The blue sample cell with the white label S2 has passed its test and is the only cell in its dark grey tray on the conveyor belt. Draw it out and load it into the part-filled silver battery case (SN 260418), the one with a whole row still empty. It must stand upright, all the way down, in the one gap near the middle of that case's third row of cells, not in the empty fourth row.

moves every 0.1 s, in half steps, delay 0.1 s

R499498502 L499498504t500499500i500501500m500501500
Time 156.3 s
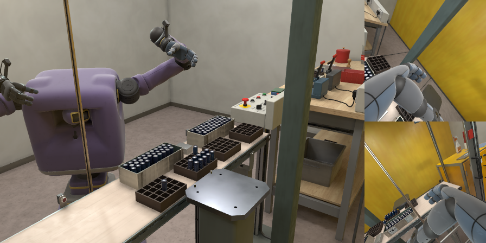C521 R359587548589541519518506402083t517489604i526592607m507592607e264624560 L497560571502526404408463488082t517511604i526408607m507408607e498581669

L501504503501502496500t500489501i500512500m500512500
L506514502501508492500
L509524504502512486500t500485501i500511500m500511500
L512534503504516480500t500487500i500511500m500511500
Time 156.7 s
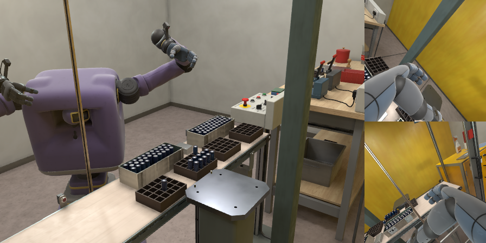C521 R359587548589542519518506402083t517489604i526592607m507592607e264624560 L498563571499527404406467491067t517501605i526419607m507419607e500584668

L512542498505520476500t500498500i500501500m500501500
L510548496507522473500t500491500i500507500m500504500
L511550494508522471500t500497500m500505500
R497498503 L511550489508520471500t500496500i500505500m500505500
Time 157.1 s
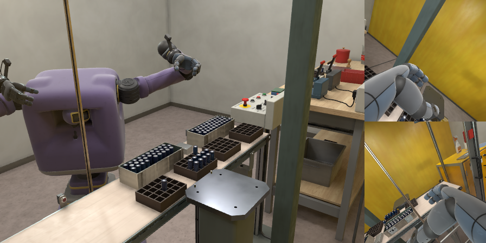C521 R359587548589542519518506402083t517489604i526592607m507592607e264624560 L501573570490533406401486505051t517491606i526425607m507425607e501594673

L510548485505520472500t500497500m500501500
L507548481505520472500t501486498i500509498m500505499
L505548478508520471500t500500499i500502500m500501500
L502548475508518469500t500504500
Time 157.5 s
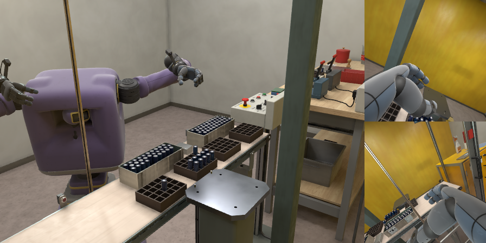C521 R359587548589542519518506402083t517489604i526592607m507592607e264624560 L503585566484540410402507521036t517483605i526431606m507431606e497597680

L502548468506518468500m500498500
L498546462506518470500i500499500m500499500
L495546455508516469500
L490546449508514469500
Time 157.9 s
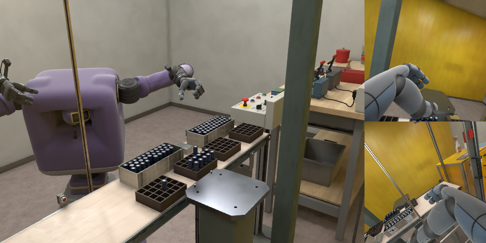C521 R359587548589542519518506402083t517489604i526592607m507592607e264624560 L503596559482549415411528535044t517489605i526430607m507430607e499598678

L485544440510514470500
L482544432511512468500
L477542424511512468500
L472538415515510469500
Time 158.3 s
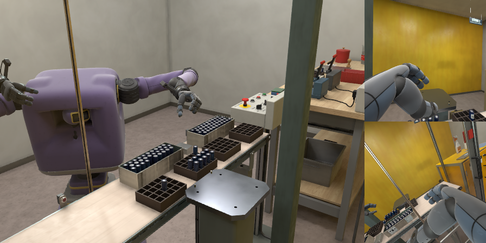C521 R359587548589542519518506402083t517489604i526592607m507592607e264624560 L500607544487560421424545547044t517490606i526430607m507430607e505600665

L469534410516508472500
L466534409517506474500
L464530408520506478500
L464526408522506479500e486546374
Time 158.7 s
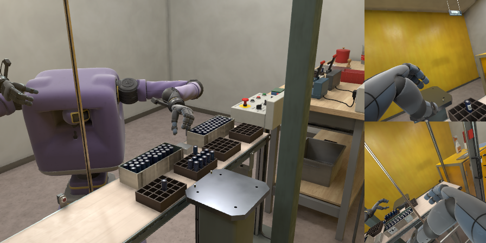C521 R359587548589542519518506402083t517489604i526592607m507592607e264624560 L494616524496572431438552558044t517490606i526430607m507430607e510609641

L463526410525508482500e476530378
L462524412528508483500
L466524417531508487500
L469522427532510491500
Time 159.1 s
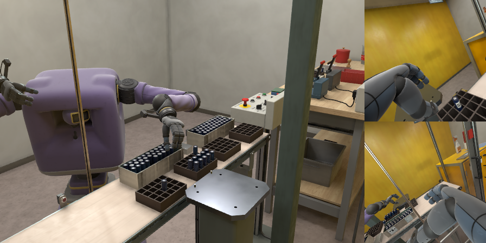C521 R359587548589542519518506402083t517489604i526592607m507592607e264624560 L487623504502585447448546572044t517490606i526430607m507430607e505617614

L475520438533510494500
L480520449535510495500
L484520459534512496500
L487522467533512498500
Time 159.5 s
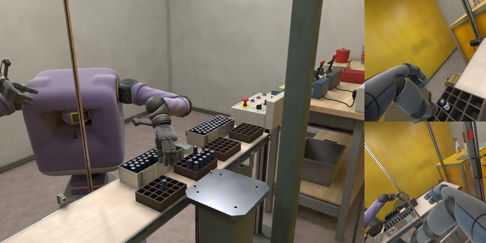C521 R359587548589542519518506402083t517489604i526592607m507592607e264624560 L482629491503596471456527586044t517490606i526430607m507430607e495615595

L491520475530512499500
L492516482528510500500
L496512488521508502500
L497508492516508502500
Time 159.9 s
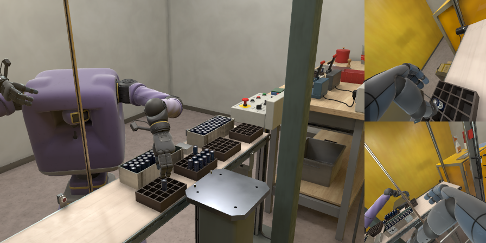C521 R359587548589542519518506402083t517489604i526592607m507592607e264624560 L480634486501600494464506593044t517490606i526430607m507430607e485612583

L499504497511504500500
L499500502
hold
hold
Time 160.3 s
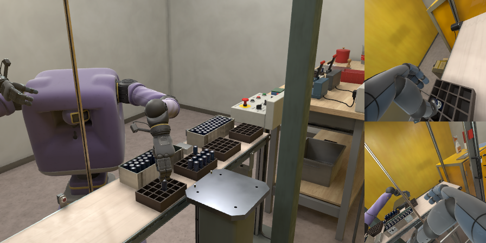C521 R359587548589541519518506402083t517489604i526592607m507592607e264624560 L480635485500600500466500594044t517490606i526430607m507430607e481610580

hold
hold
L499496504
L498494506
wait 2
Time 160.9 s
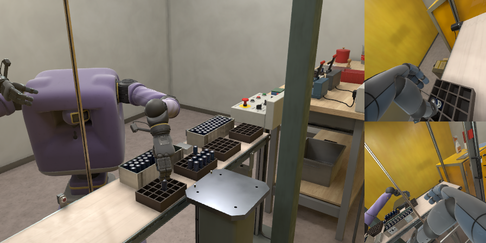C521 R359587548589541519518506402083t517489604i526592607m507592607e264624560 L480635485500600500466500594044t517490606i526430607m507430607e482610580

L500500504t500498500i500501500m500501500
L503510510t500494500i500505500m500505500
L507522514
L508528512499502502500t500495500i500505500m500505500
L505528509t500496500i500505500m500505500
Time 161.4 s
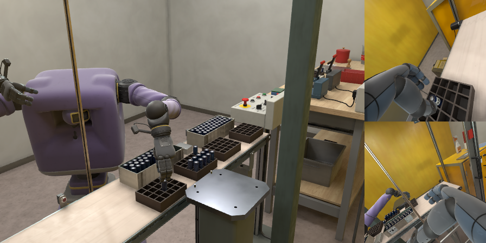C521 R359587548589541519518506402083t517489604i526592607m507592607e264624560 L481638487500600500466500594036t517486606i526434607m507434607e483612581

L501520507t500497500i500505500m500505500
L499512504t500497500
Lt500494499i500505499m500503499
L499500502t500498500i500501500m500501500
